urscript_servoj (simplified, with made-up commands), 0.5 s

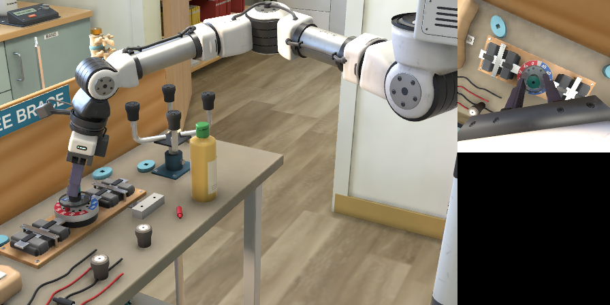R joints 18 97 -100 85 89 -66 -152, 815 275 84, 22 19 -96, 65 -76 0, 36. Torso joints 618. Base. Camera -46 991 641, 52 -75 -41, -82 -57 -1
servoj([0.3140, 1.6848, -1.7481, 1.4918, 1.5616, -1.1452, -2.6573])
rq_move(171)
set_torso([0.618])
set_base([0.000, 0.000, 0.0000])

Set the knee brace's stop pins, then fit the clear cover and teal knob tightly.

servoj([0.1359, 1.6747, -1.7714, 1.1875, 1.7424, -1.4160, -2.8272])
set_torso([0.620])
